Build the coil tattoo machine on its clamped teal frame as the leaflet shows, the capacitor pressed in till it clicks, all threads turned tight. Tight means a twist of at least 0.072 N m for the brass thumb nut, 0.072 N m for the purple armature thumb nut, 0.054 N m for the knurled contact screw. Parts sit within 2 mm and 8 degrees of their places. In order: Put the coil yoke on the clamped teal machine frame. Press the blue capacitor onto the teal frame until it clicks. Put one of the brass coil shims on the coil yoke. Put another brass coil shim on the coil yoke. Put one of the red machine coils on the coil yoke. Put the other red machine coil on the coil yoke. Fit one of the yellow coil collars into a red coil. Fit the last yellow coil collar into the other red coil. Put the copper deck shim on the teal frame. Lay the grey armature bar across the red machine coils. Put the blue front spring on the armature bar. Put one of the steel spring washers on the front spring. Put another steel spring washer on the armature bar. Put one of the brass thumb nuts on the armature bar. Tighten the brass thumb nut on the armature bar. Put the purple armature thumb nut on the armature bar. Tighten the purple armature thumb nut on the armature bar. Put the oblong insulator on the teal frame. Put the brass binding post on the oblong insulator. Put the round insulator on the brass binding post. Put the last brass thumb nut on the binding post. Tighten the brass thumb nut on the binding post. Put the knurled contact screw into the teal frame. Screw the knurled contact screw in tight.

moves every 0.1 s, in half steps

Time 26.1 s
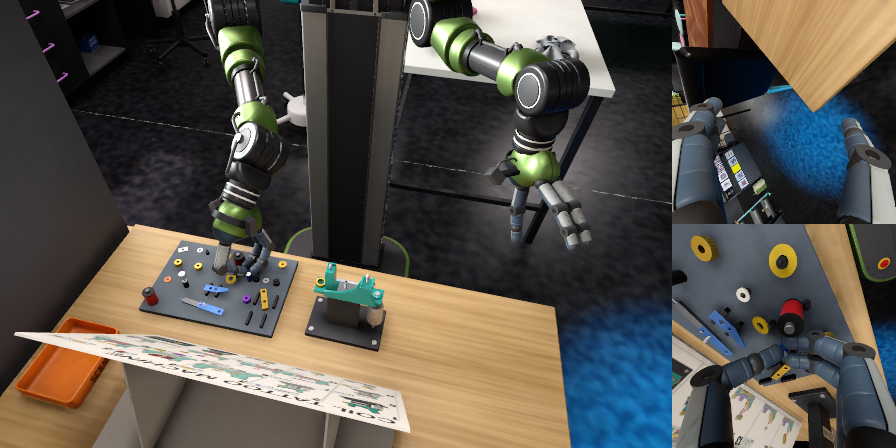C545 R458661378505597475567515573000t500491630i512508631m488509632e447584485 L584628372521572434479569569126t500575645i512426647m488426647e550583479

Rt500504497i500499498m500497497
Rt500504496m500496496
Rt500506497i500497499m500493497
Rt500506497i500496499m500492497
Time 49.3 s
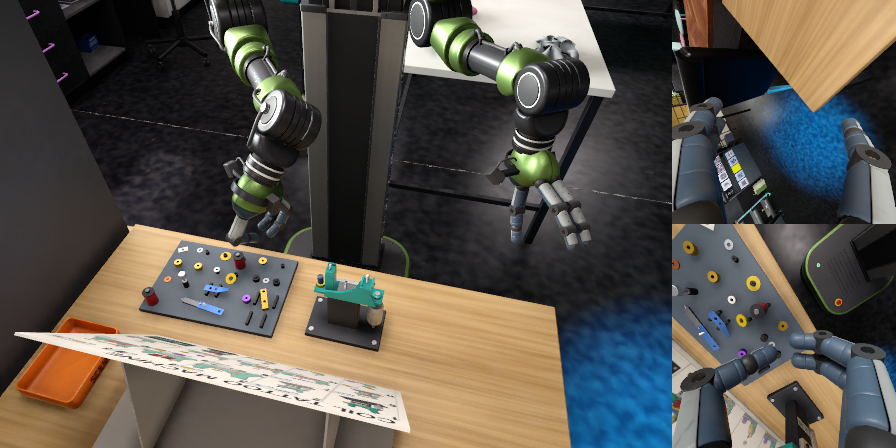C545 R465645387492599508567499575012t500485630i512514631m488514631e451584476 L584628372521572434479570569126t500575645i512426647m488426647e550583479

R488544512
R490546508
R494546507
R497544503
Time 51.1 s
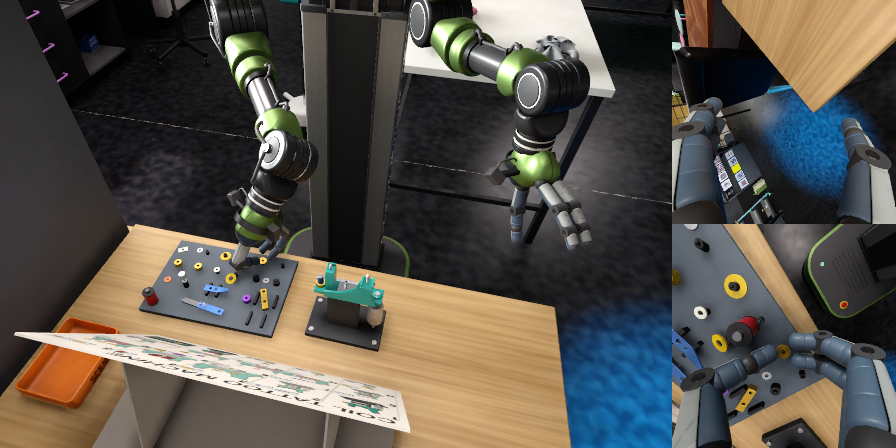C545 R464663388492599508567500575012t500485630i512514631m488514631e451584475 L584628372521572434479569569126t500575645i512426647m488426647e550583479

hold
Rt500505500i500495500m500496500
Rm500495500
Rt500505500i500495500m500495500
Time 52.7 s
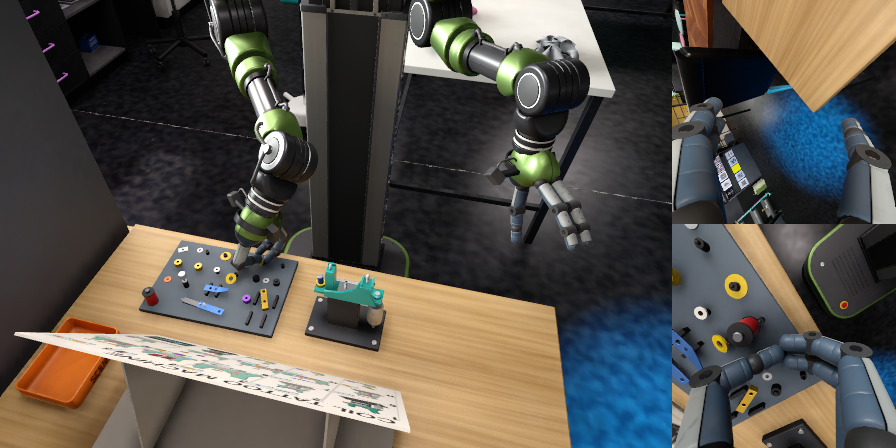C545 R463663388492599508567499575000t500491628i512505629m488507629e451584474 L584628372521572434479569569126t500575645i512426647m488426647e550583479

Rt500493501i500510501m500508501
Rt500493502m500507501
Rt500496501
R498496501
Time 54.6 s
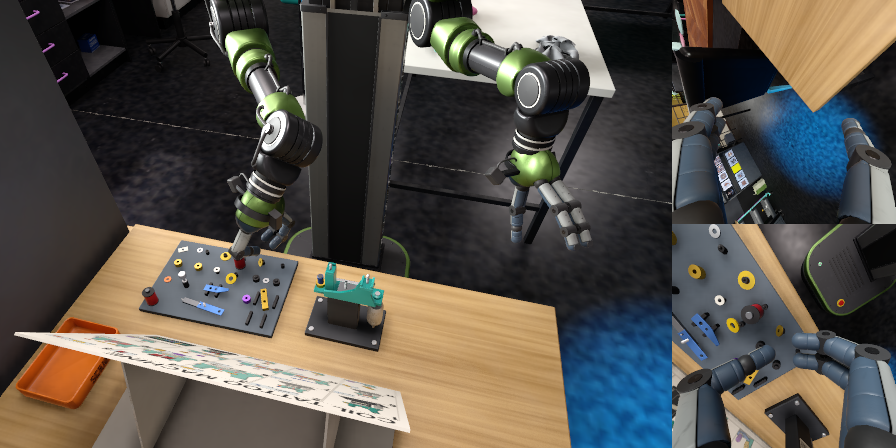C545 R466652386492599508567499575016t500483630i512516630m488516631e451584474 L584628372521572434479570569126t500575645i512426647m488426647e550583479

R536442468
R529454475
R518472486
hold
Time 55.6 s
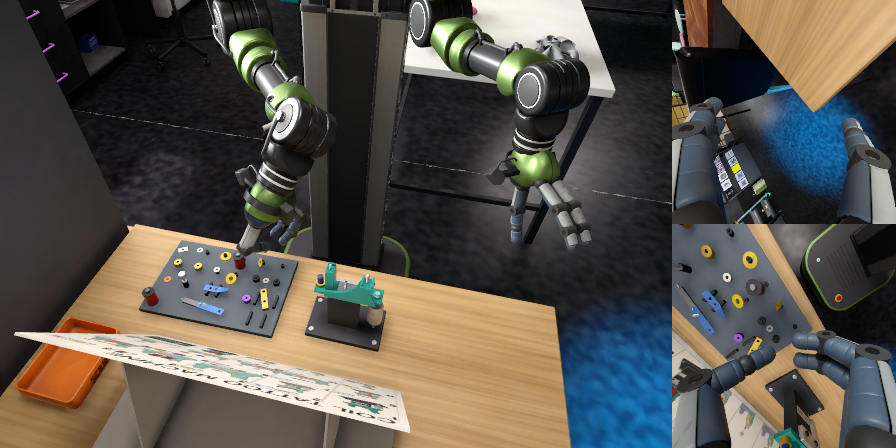C545 R471644381492599508567499575016t500483629i512516630m488516631e454583469 L584628372521572434479569569126t500575645i512426647m488426647e550583479

R463454474496536500500
R433434450492566497500
R409428434490588496500
R396424422488600496500
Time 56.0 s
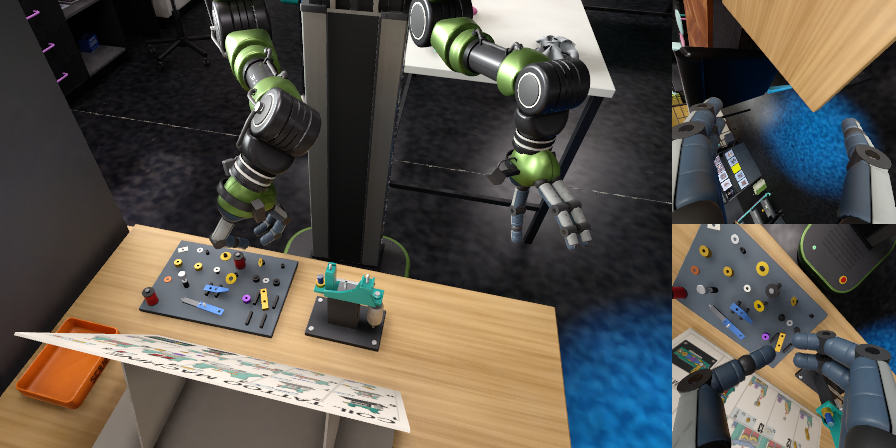C545 R462635374496600506586500551016t500483629i512516630m488516631e454581462 L584628372521572434479570569126t500575645i512426647m488426647e550583479

R396426422488600496500
R412438435488586498500
R435452453491564499500
R461472475496538500500 L500498504
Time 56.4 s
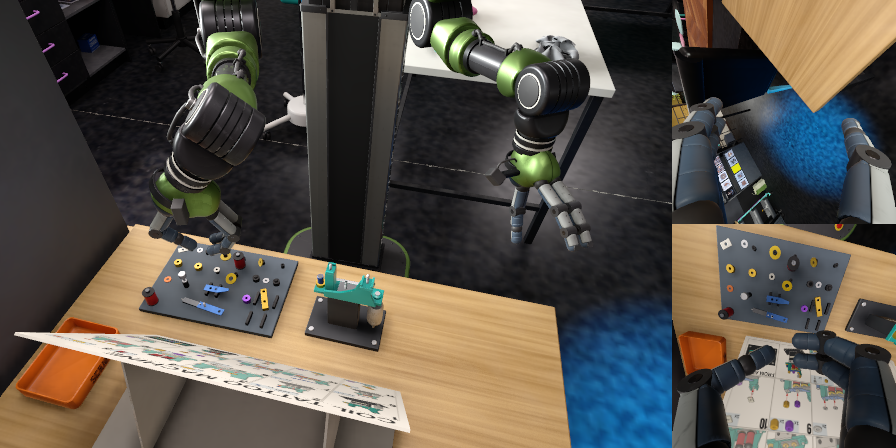C545 R447625362500600501600500501016t500483629i512516630m488516631e453577447 L584628372521572434479569569126t500575645i512426647m488426647e550583479

hold
hold
hold
hold
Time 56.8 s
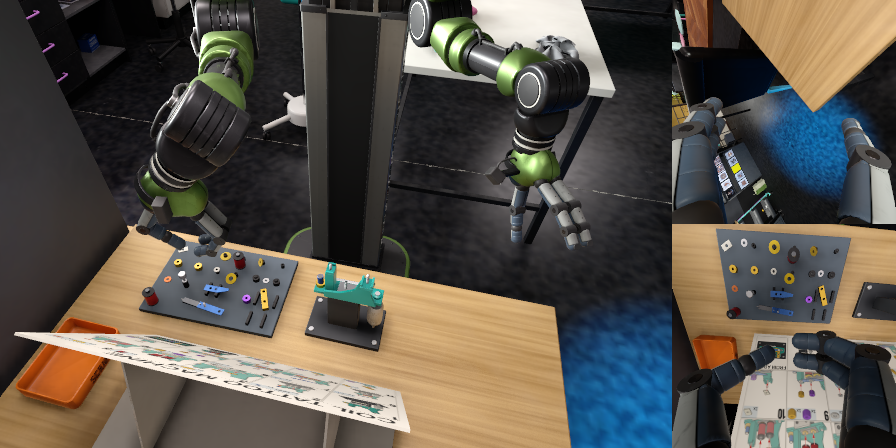C545 R445623360500600500600500493016t500483629i512516630m488516631e452576445 L584628372521572434479569569126t500575645i512426647m488426647e550583479

hold
hold
R512518519499470503500t500501500i500499500m500499500
R525538535499440503500t500503498i500498499m500497499
R537560552499412503500t500501500i500499500m500499500
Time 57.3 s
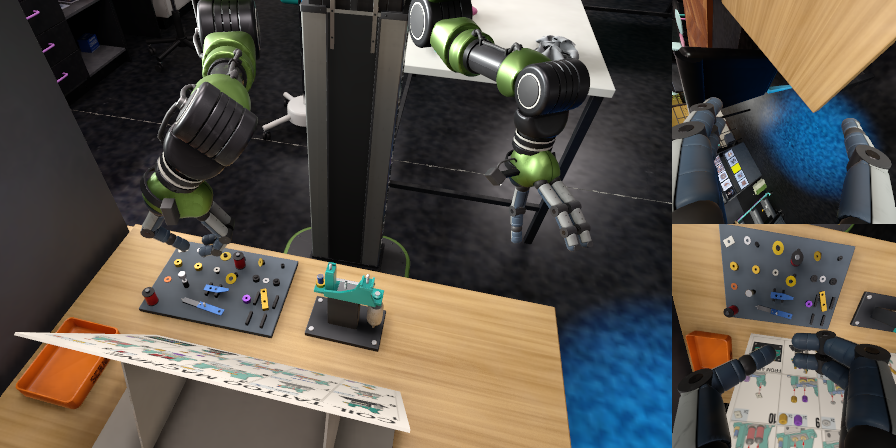C545 R447626362499600500600501507015t500484629i512516630m488515631e452577449 L584628372521572434479569569126t500575645i512426647m488426647e550583479

R542566558497398503500t500503498i500498499m500498499
R543570560497392503500t500500501i500500501m500499500
R543572560497390503500t500502499i500498499m500498499
R543574562495388504500t500502499m500498499
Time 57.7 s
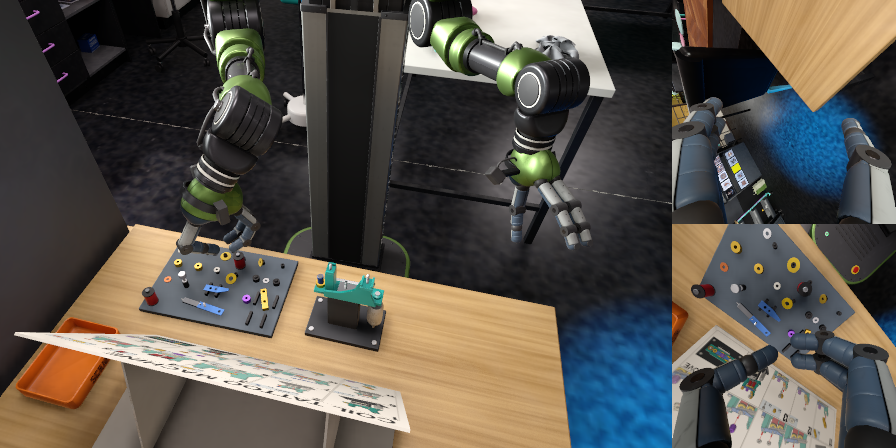C545 R453636371498600499583503556012t500485629i512515630m488514630e451583468 L584628372521572434479570569126t500575645i512426647m488426647e550583479

R546578563494388502500t500499501i500499501m500500501
R545578566494388500500i500500501m500501501
R544576564494392500500
R535566553494412500500
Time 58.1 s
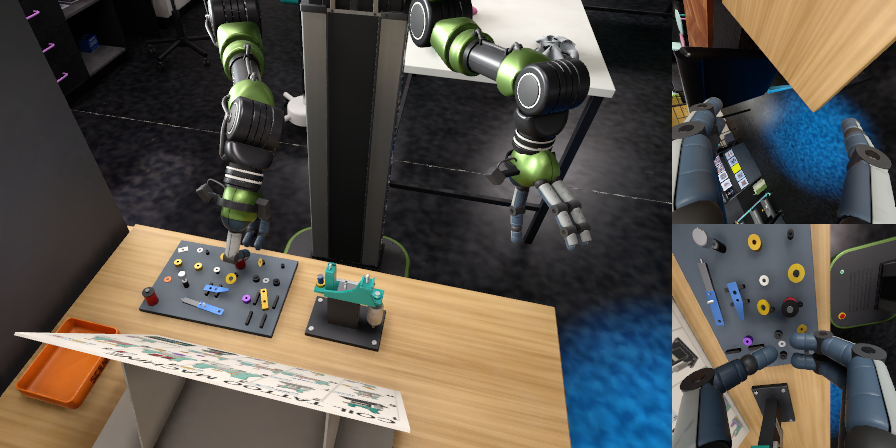C545 R461651382498600495524505597012t500485629i512514631m488514630e447584485 L584628372521572434479569569126t500575645i512426647m488426647e550583479

R524556538495436498500
R513536521497464497500
R506518508
hold
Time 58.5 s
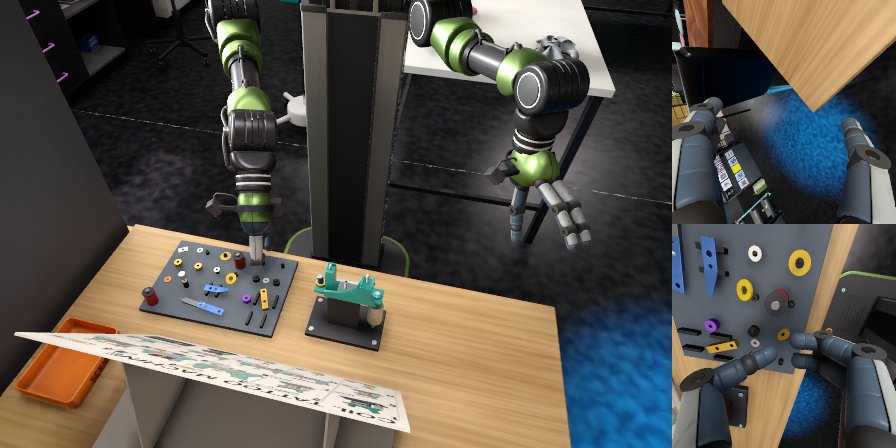C545 R465658387500600493495507600012t500485630i512514631m488514630e446584490 L584628372521572434479569569126t500575645i512426647m488426647e550583479

hold
R501500502500500500500
hold
hold
R501508502
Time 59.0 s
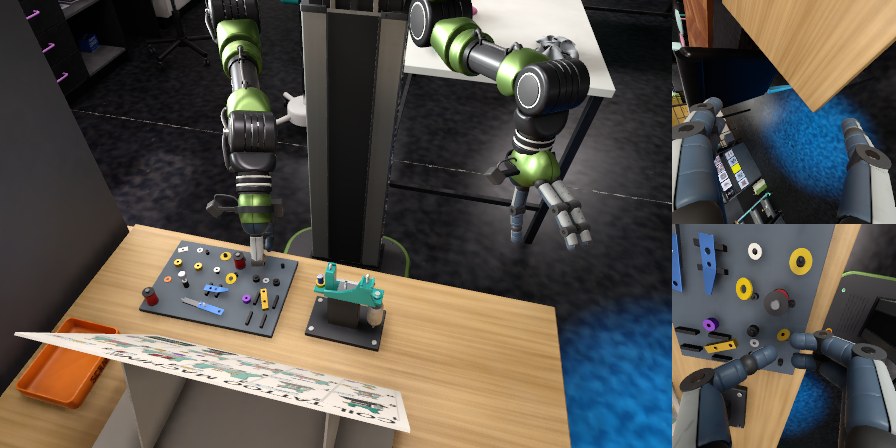C545 R465658387500600493495507600012t500485630i512514631m488514630e446584490 L584628372521572434479569569126t500575645i512426647m488426647e550583479

R501518502
R501524502
R501522502
R502518504
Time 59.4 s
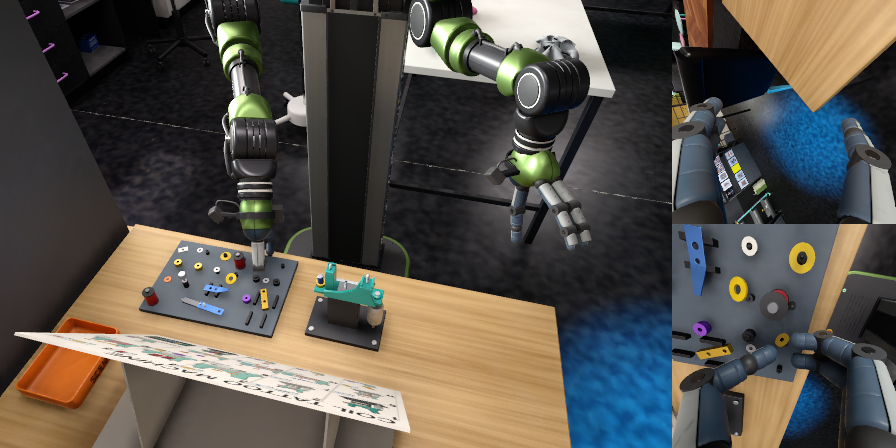C545 R465662387500600493495507600012t500485630i512514631m488514630e446584489 L584628372521572434479569569126t500575645i512426647m488426647e550583479

R501512502
hold
hold
hold
R499498503t500504500i500496500m500496500
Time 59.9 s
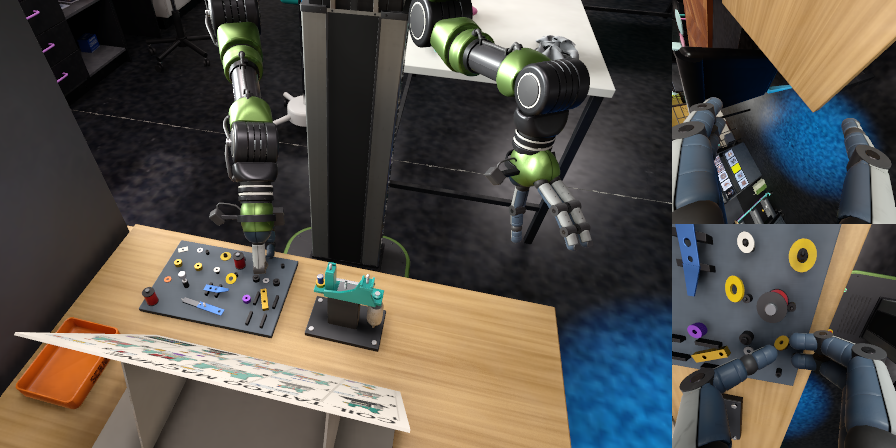C545 R465663387500600493495507600012t500485630i512514631m488514630e446584489 L584628372521572434479569569126t500575645i512426647m488426647e550583479

Rt500505500i500495500m500495500
Rt500505500i500495500m500495500
Rt500501500i500499500m500495500
Rt500499500m500495500
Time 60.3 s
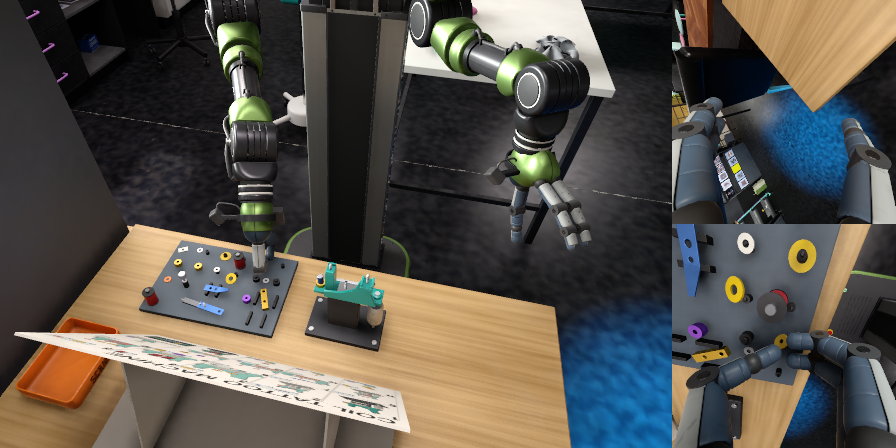C545 R465663387500600493495507600004t500488630i512511631m488508631e446584489 L584628372521572434479569569126t500575645i512426647m488426647e550583479

Rt500501499i500499499m500498500
Rt500504498i500497498m500500499
Rt500505497i500496498m500500498
Rt500504498m500500499
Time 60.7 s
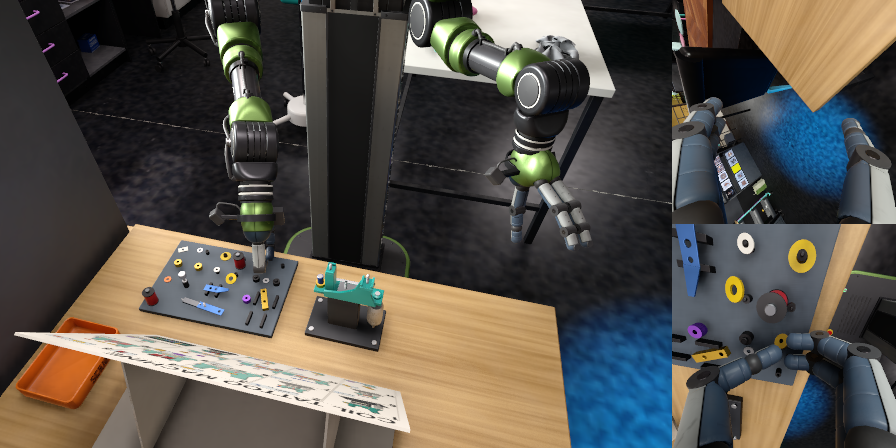C545 R465663387500600493495507600003t500489629i512511631m488506629e446584489 L584628372521572434479569569126t500575645i512426647m488426647e550583479

hold
hold
R497496503500502500500
R493494503500506500500
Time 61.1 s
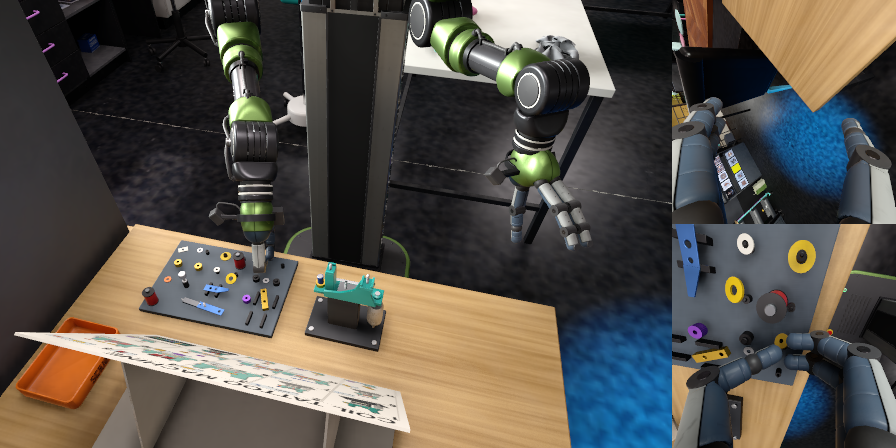C545 R465663387500600493496507600002t500489629i512511631m488506629e446584489 L584628372521572434479569569126t500575645i512426647m488426647e550583479

R488494507500518500500
R486496512500528500500
R485498515500532500500
R486500514500532500500
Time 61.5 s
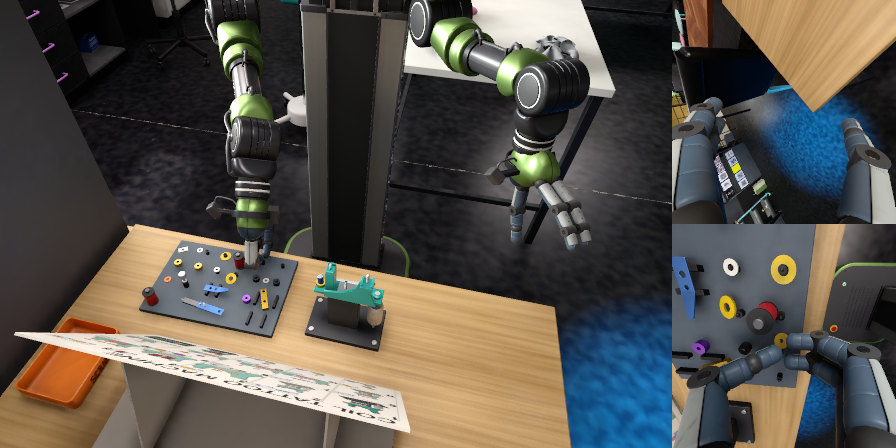C545 R462663388499600493510507599002t500490629i512511631m488506629e446584490 L584628372521572434479569569126t500575645i512426647m488426647e550583479

R491502510500522500500
R497504508
R500506504507504491500
R501506502511500480500
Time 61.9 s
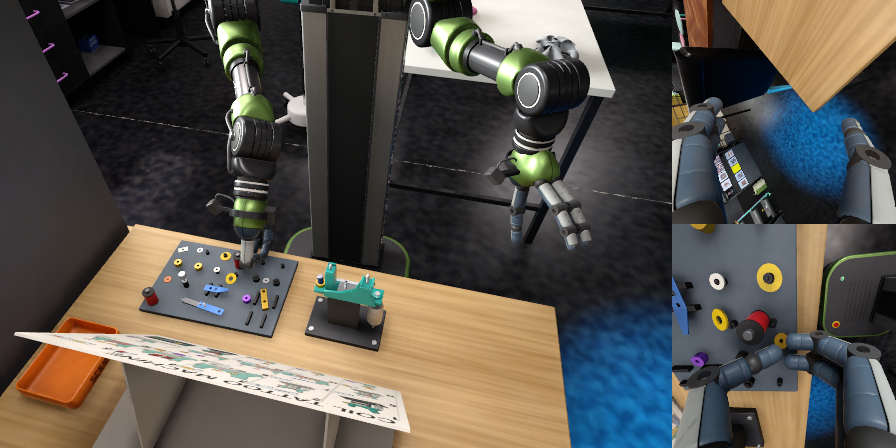C545 R462664389501600495518505598002t500490629i512511631m488506629e446584491 L584628372521572434479569569126t500575645i512426647m488426647e550583479

R500504500516500472500
R500502500517498469500
R500502500513498475500t500502499i500498499
Ri500498500m500501501
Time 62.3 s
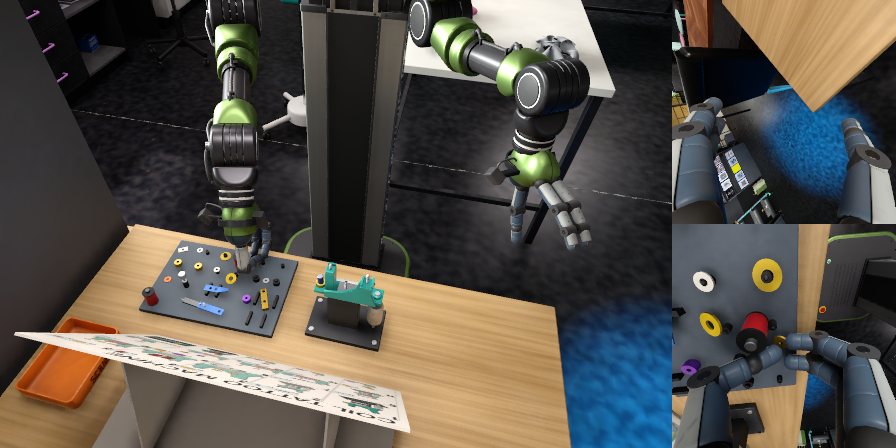C545 R462664389517598504517493598002t500490629i512510630m488506629e447584487 L584628372521572434479569569126t500575645i512426647m488426647e550583479

R501502502
R502504504
hold
hold
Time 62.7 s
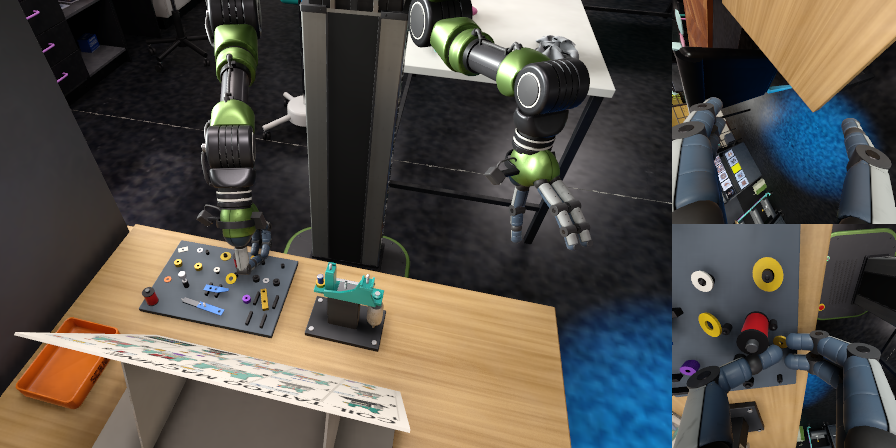C545 R462664389518598504517492598002t500490629i512510631m488507630e447584487 L584628372521572434479569569126t500575645i512426647m488426647e550583479

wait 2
Ri500497499m500500499
Rm500499499
Rt500503499
hold
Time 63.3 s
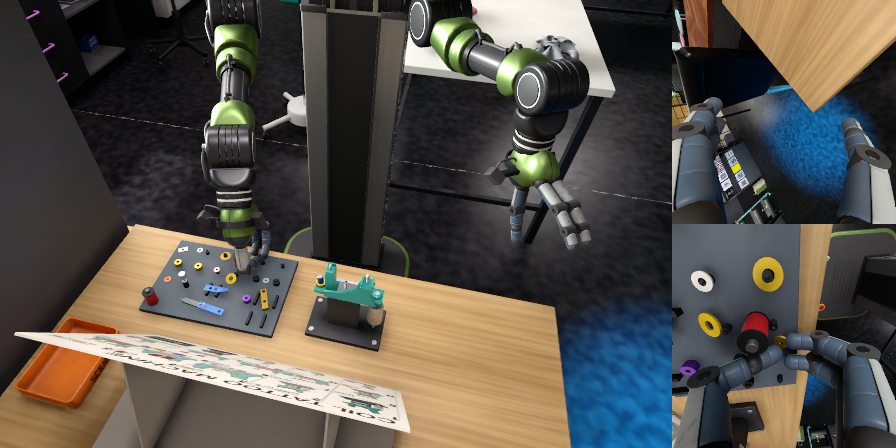C545 R462664389518598504517492598002t500490629i512510631m488507629e447584487 L584628372521572434479569569126t500575645i512426647m488426647e550583479

hold
R500502504
R500500504t500502499
Rt500501500i500499500
Rt500499500i500501500m500501500
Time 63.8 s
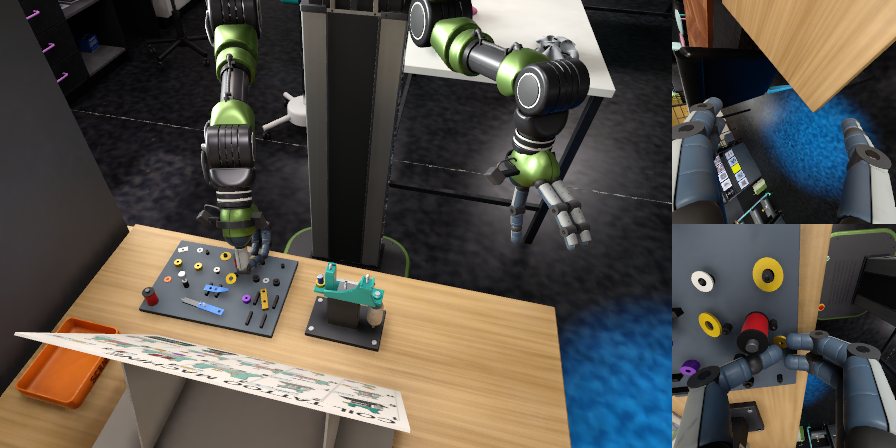C545 R462664389518598504517492598002t500490629i512510631m488506629e447584487 L584628372521572434479569569126t500575645i512426647m488426647e550583479

Rt500498500i500502500m500503500
Rt500496500i500504500m500504500
Rt500496500i500504500m500504500
R501500502t500496500
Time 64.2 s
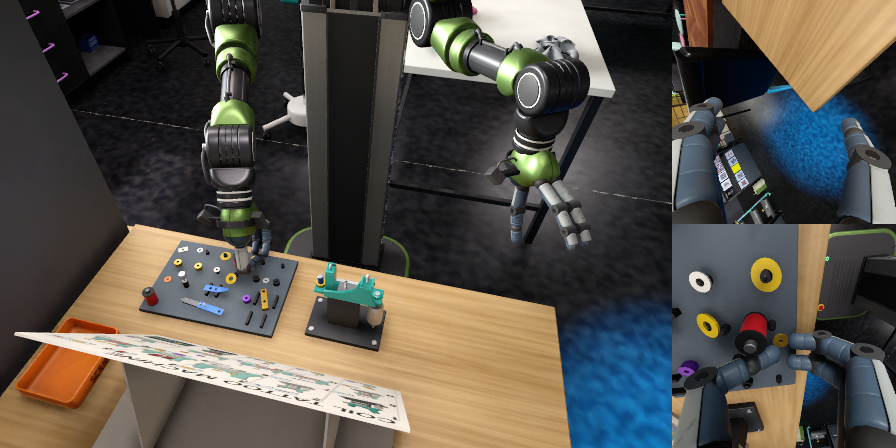C545 R462664390518598505517492598007t500488628i512513631m488510629e447584487 L584628372521572434479569569126t500575645i512426647m488426647e550583479

Rt500496501
hold
R501496502499500503500t500497501
R501490502496498506500
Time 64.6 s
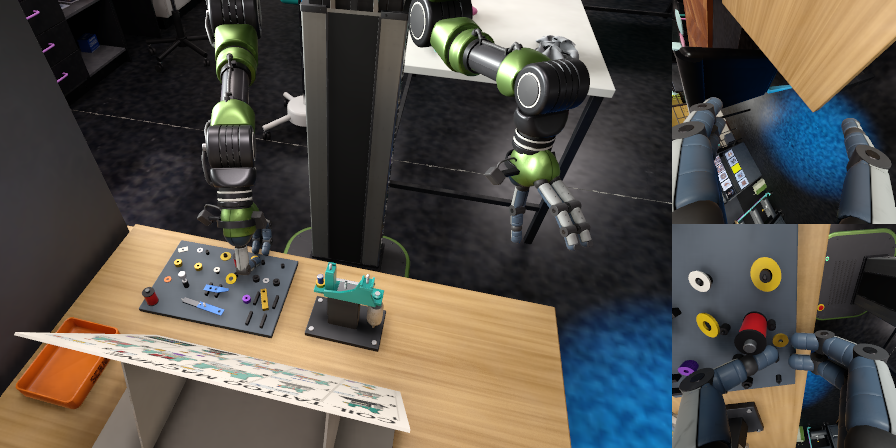C545 R462664390518598505517492598011t500486628i512515631m488511629e447584487 L584628372521572434479569569126t500575645i512426647m488426647e550583479

R501484502490494513500i500499500
R503480503487492521500t500501500m500502500
R503478503483490527500m500503501
R504478505483490527500
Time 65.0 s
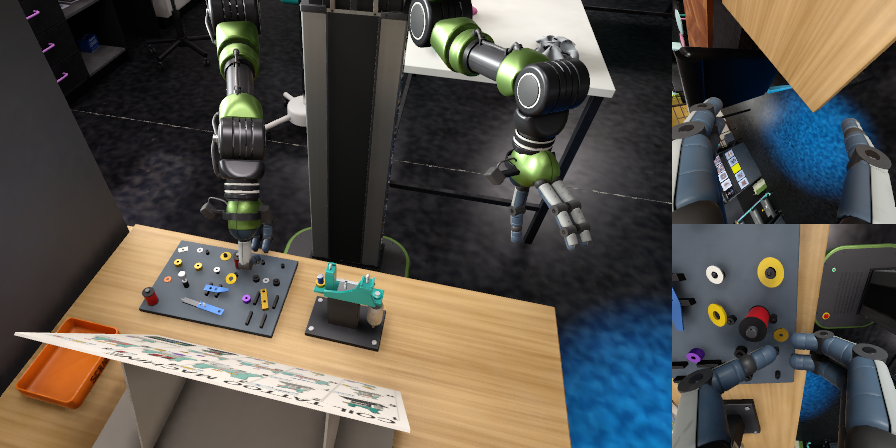C545 R462662389508600499513500599012t500484629i512514631m488512630e446584490 L584628372521572434479569569126t500575645i512426647m488426647e550583479

R502484504487492521500
hold
hold
hold
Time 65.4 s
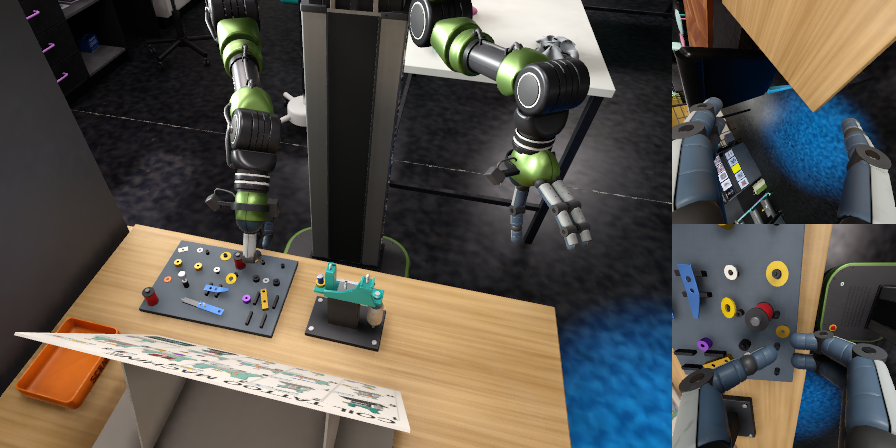C545 R462660390499600493510507599012t500485629i512514631m488514630e445584492 L584628372521572434479569569126t500575645i512426647m488426647e550583479

hold
hold
hold
R491484504508496508500
R482472503514490514500
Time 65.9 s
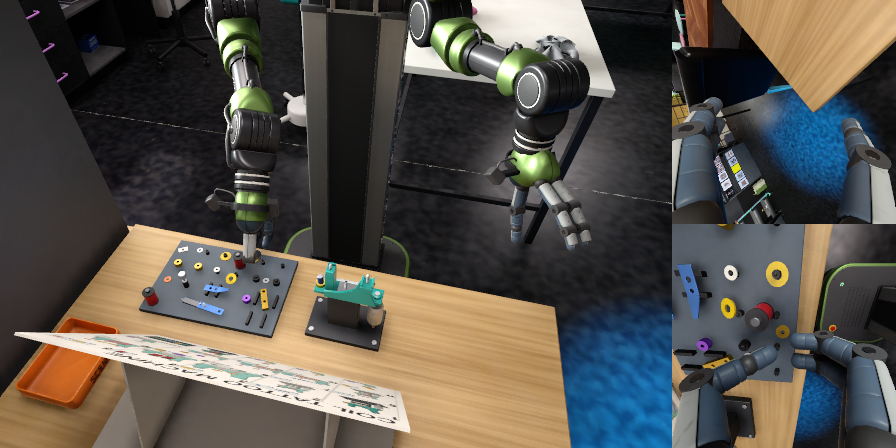C545 R462659390498600494509506599012t500485629i512514631m488514630e445584492 L584628372521572434479569569126t500575645i512426647m488426647e550583479

R478470500520490516500
R480480500517490515500
R487490501511494511500
hold
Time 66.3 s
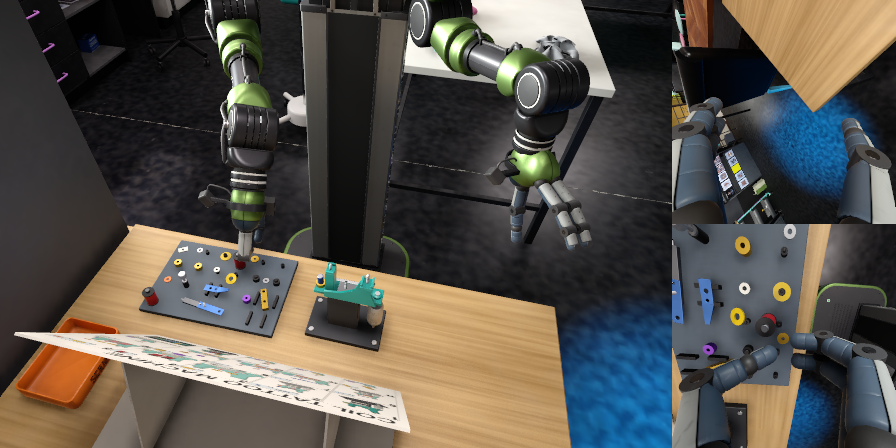C545 R459656390490599503503497600012t500485629i512514631m488514630e446584489 L584628372521572434479569569126t500575645i512426647m488426647e550583479

hold
hold
hold
hold
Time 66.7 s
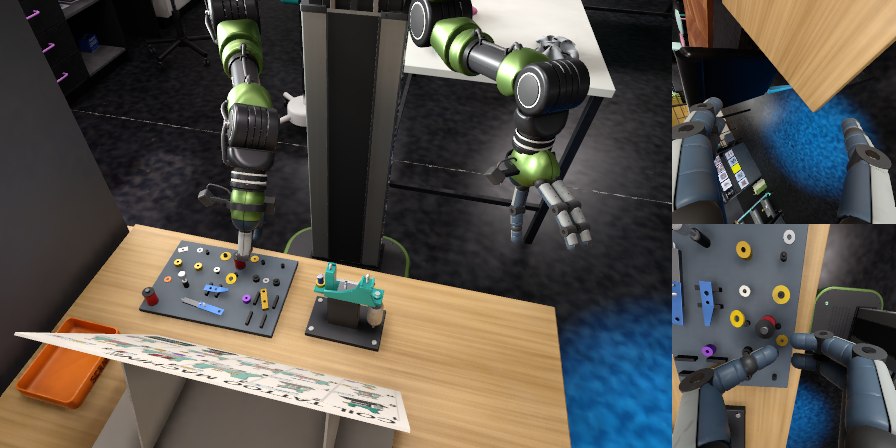C545 R458655390489599504503496600012t500485629i512514631m488514630e446584488 L584628372521572434479569569126t500575645i512426647m488426647e550583479

hold
R498516501
R498532501
R498544501503502501500
R499544503
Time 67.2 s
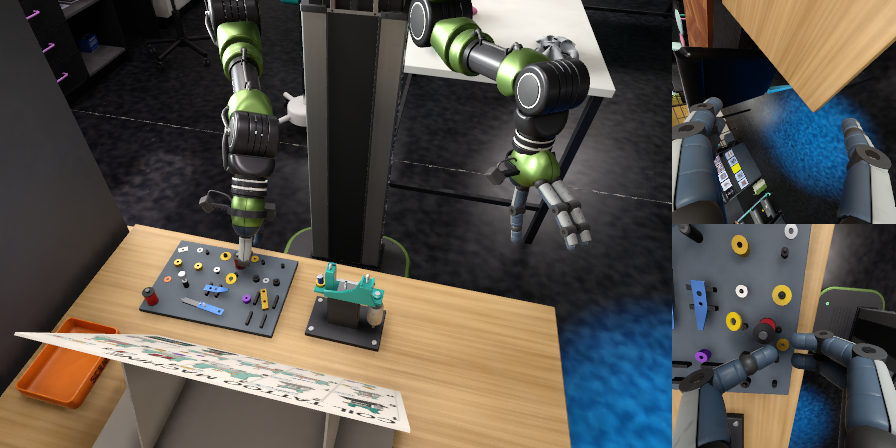C545 R458659390489599504503496600012t500485629i512514631m488514630e447584487 L584628372521572434479569569126t500575645i512426647m488426647e550583479

R499536503
R499526503
hold
Rt500500501
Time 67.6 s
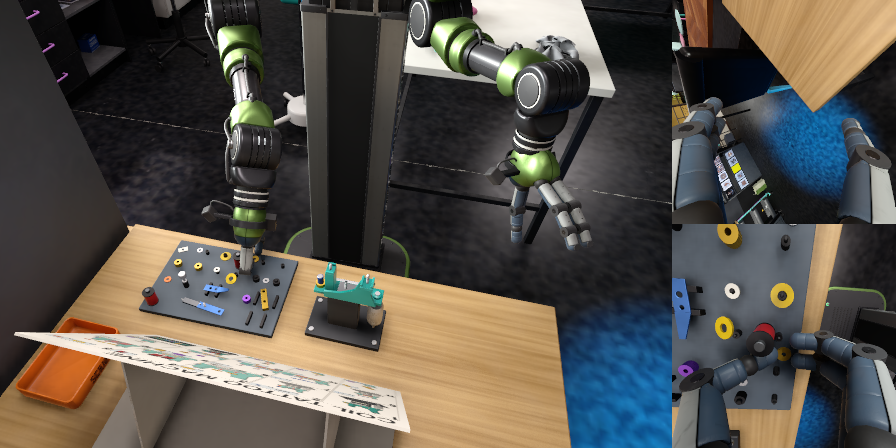C545 R458665390488599505504495600012t500486628i512514631m488514630e447584485 L584628372521572434479569569126t500575645i512426647m488426647e550583479

hold
Rt500502502i500496500m500496501
Rt500504501i500495500m500495500
R500504504i500495500m500495500
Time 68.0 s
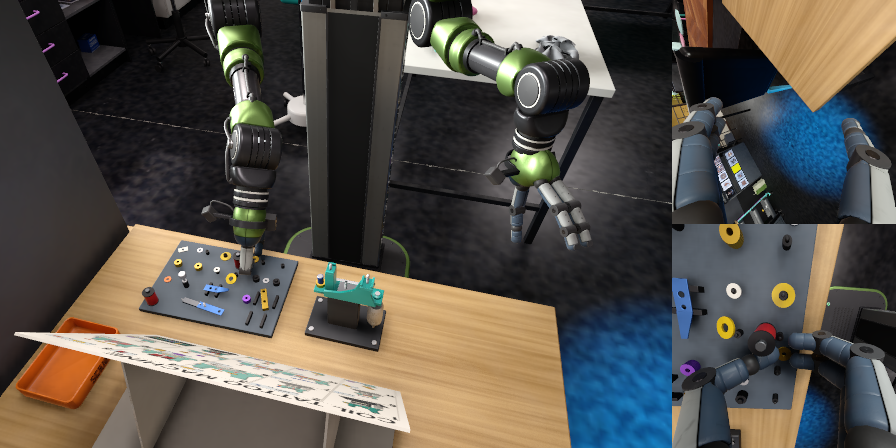C545 R458664389488599505504496600009t500487629i512513631m488513631e447584485 L584628372521572434479569569126t500575645i512426647m488426647e550583479

Rt500504501i500495500m500495500
Rt500504501i500495500m500495500
Rt500504501i500495500m500495500
Rt500505500i500500499
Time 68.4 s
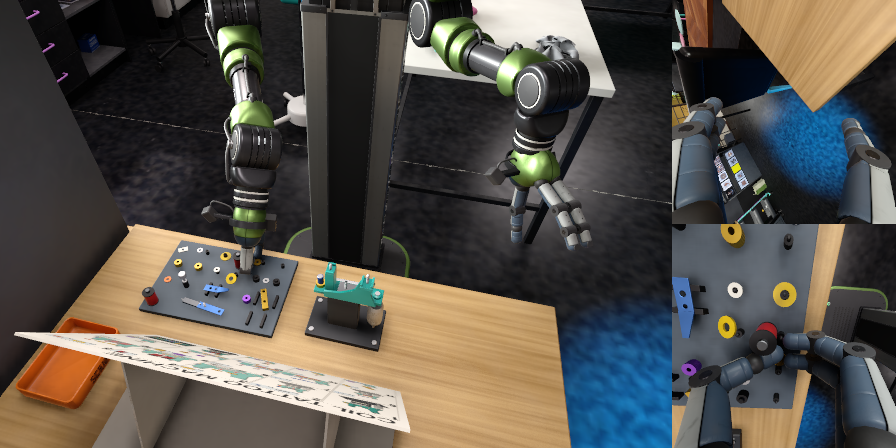C545 R458664389488599505504496600000t500491629i512508631m488507631e447584485 L584628372521572434479569569126t500575645i512426647m488426647e550583479

Rt500501499i500499498m500500499
Rt500501498i500498498m500499498
Rt500502499i500496499m500498499
R500502504t500502499
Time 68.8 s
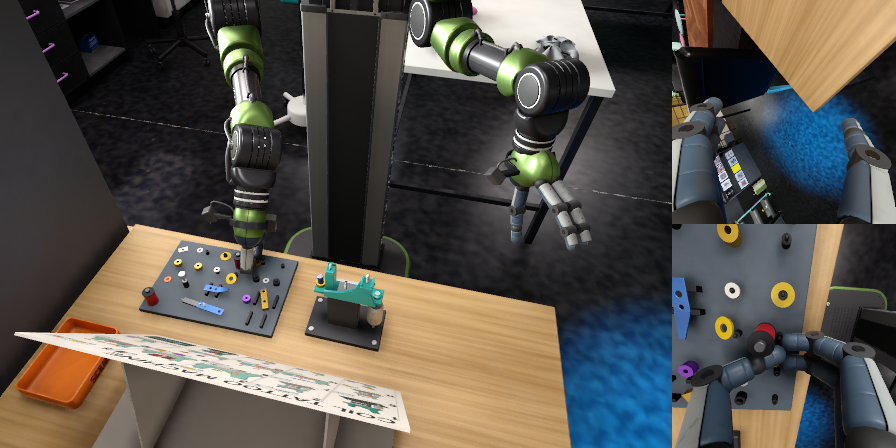C545 R458665389488599505504495600000t500493628i512506630m488504629e447584485 L584628372521572434479569569126t500575645i512426647m488426647e550583479

hold
hold
hold
Rt500501500
Rt500498501i500501500m500502501
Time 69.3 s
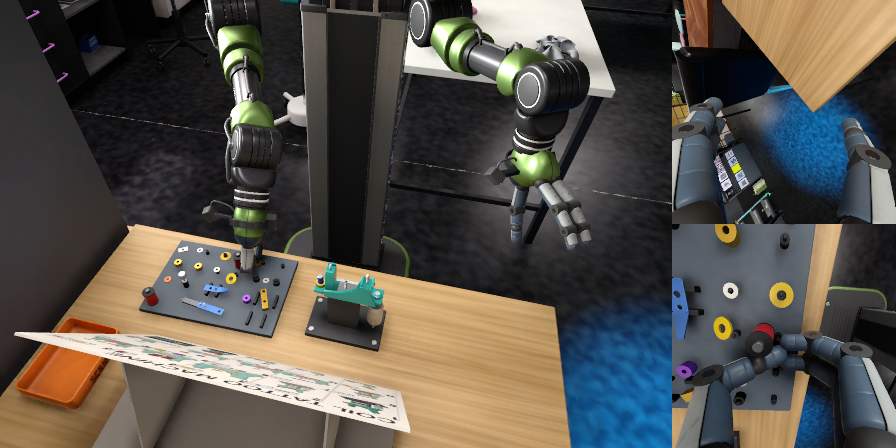C545 R458665390488599505504495600000t500494628i512505630m488503629e447584485 L584628372521572434479570569126t500575645i512426647m488426647e550583479

Rt500494501i500506500m500507501
Rt500491502i500509501m500511501
Rt500490502m500511501
Rt500491502m500509501
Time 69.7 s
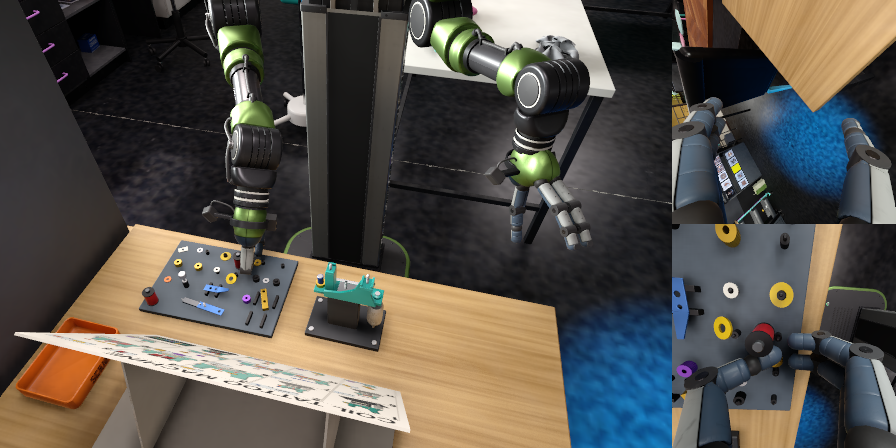C545 R458665390488599505504495600006t500489627i512512631m488511630e447584485 L584628372521572434479569569126t500575645i512426647m488426647e550583479

Rt500492503m500507501
Rt500492503
Rm500504501
R498496501t500493503m500502501
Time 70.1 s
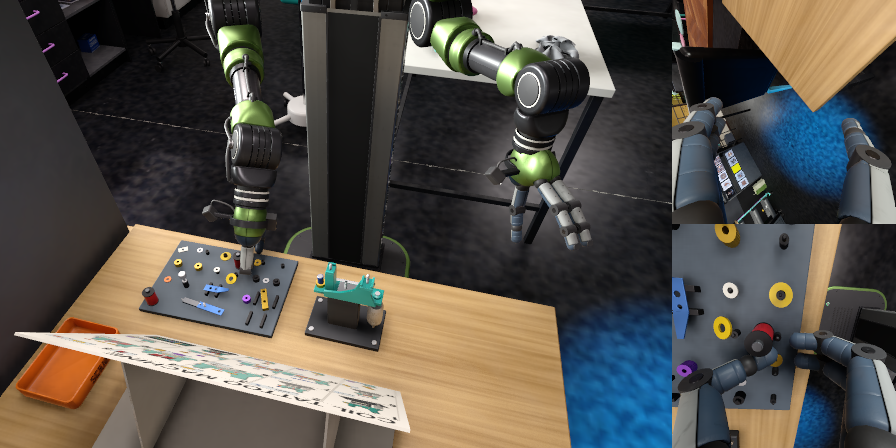C545 R458665390488599505504496600014t500485628i512514631m488517630e447584485 L584628372521572434479570569126t500575645i512426647m488426647e550583479

R498490501t500495503m500502501
R500478500t500501500i500498498m500498499
R501470502t500505498m500497498
R501474502m500497499
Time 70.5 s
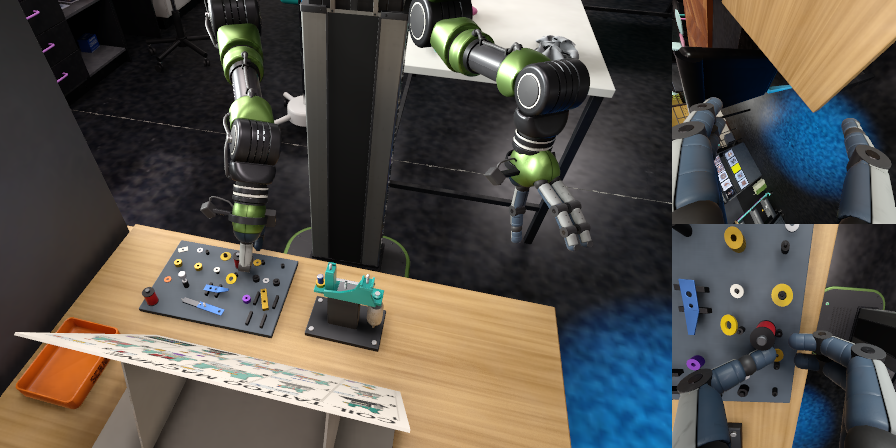C545 R458661390488599505504495600013t500485628i512513629m488516630e447584486 L584628372521572434479569569126t500575645i512426647m488426647e550583479

Rt500501501i500502501m500498501
Rt500500501i500501501m500500501
Rt500498501i500502501m500499500
Rm500499500
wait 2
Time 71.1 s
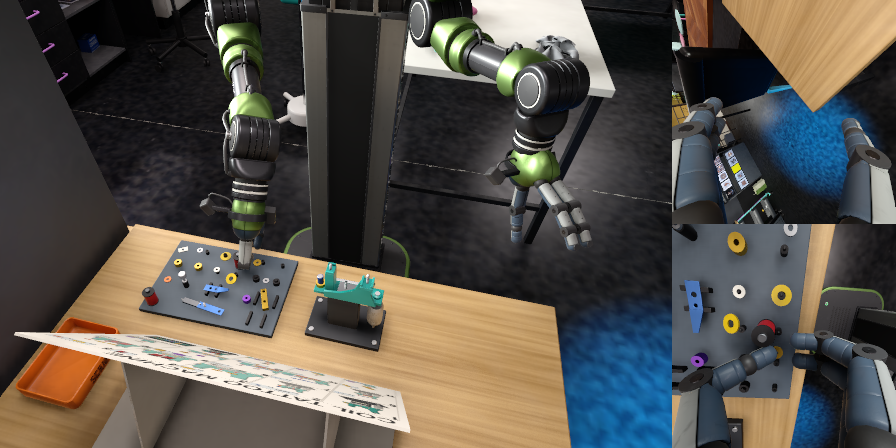C545 R458660390488599505504495600014t500484629i512514630m488515630e447584486 L584628372521572434479569569126t500575645i512426647m488426647e550583479

R504488498497510499500t500501500i500499500
R508480492497518499500t500503499i500498499m500498499
R511482489497522499500t500501500i500499500m500499500
R509494490498518501500i500500501
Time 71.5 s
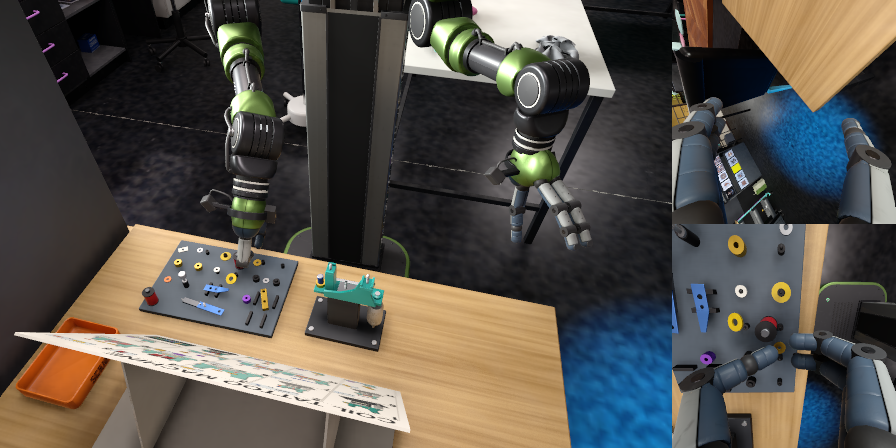C545 R459658389489599505510496599011t500486629i512513630m488514630e447584485 L584628372521572434479570569126t500575645i512426647m488426647e550583479

R507500495500512500500t500499501i500501501
hold
hold
hold
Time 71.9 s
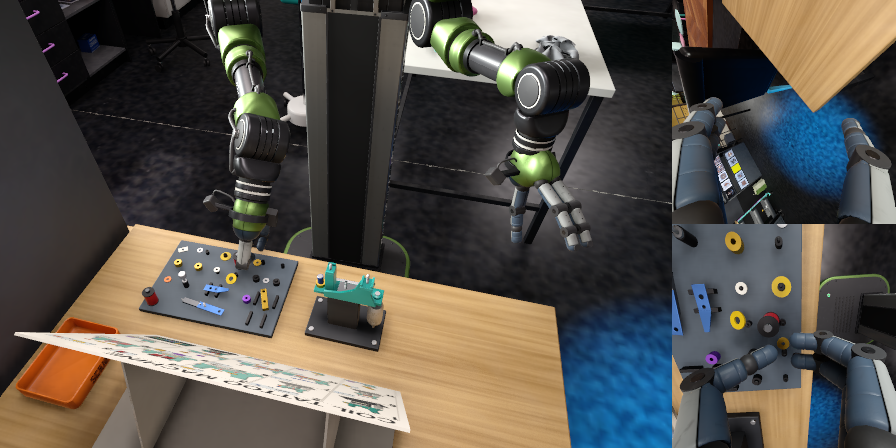C545 R460658388489599506517496599012t500485630i512514631m488514630e447584484 L584628372521572434479569569126t500575645i512426647m488426647e550583479

hold
R499500503
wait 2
R501516502
R502530504501502502500
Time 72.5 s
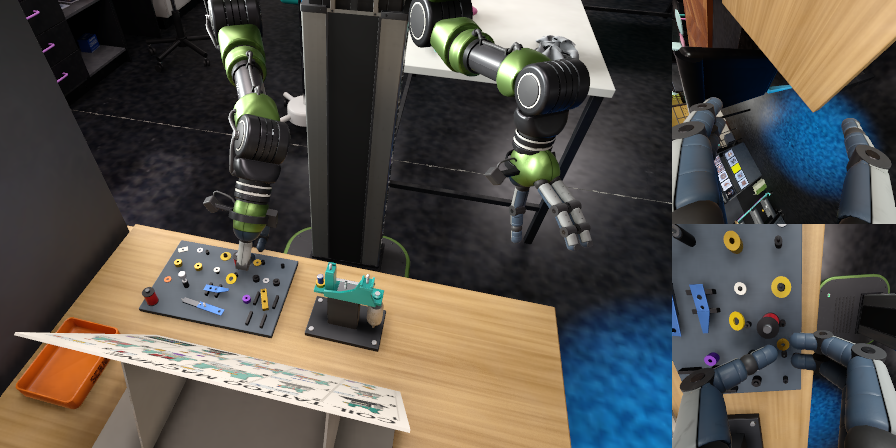C545 R460660388489599506517496599012t500485630i512514631m488514630e447584484 L584628372521572434479569569126t500575645i512426647m488426647e550583479

R502536504
R501528502
R501516502
R501508502
